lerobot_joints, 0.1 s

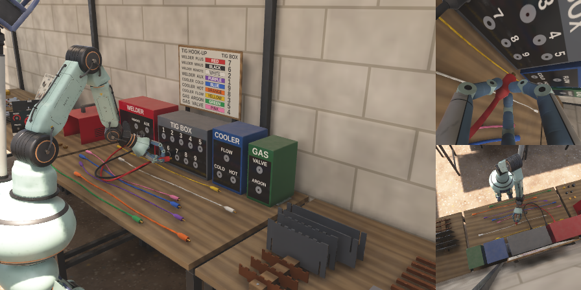R joints -13 28 129 49 -46 40, 527 -4 121, 74 -36 -56, -7 -88 47, 17, tips 0 -20 146, 8 5 141, -17 10 146. Torso joints 276. Base. Camera -529 -1393 782, 68 66 -33, 70 -71 1
{"j1.pos": -13.3, "j2.pos": 27.6, "j3.pos": 129.3, "j4.pos": 48.8, "j5.pos": -45.7, "j6.pos": 40.0, "grip.pos": 12, "thumb_x.pos": 0.0, "thumb_y.pos": -20.4, "thumb_z.pos": 145.7, "index_x.pos": 7.8, "index_y.pos": 4.8, "index_z.pos": 141.1, "middle_x.pos": -17.2, "middle_y.pos": 9.6, "middle_z.pos": 145.6, "t1.pos": 276.0, "forward.pos": 0.0, "left.pos": 0.0, "turn_left.pos": 0.0}

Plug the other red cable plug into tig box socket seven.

{"j1.pos": -12.6, "j2.pos": 29.9, "j3.pos": 130.3, "j4.pos": 29.7, "j5.pos": -46.9, "j6.pos": 48.7, "grip.pos": 1, "thumb_x.pos": -1.0, "thumb_y.pos": -3.4, "thumb_z.pos": 136.7, "index_x.pos": 6.8, "index_y.pos": 1.8, "index_z.pos": 140.1, "middle_x.pos": -2.1, "middle_y.pos": -10.3, "middle_z.pos": 132.6, "t1.pos": 276.0, "forward.pos": 0.1, "left.pos": -0.1, "turn_left.pos": 0.0}
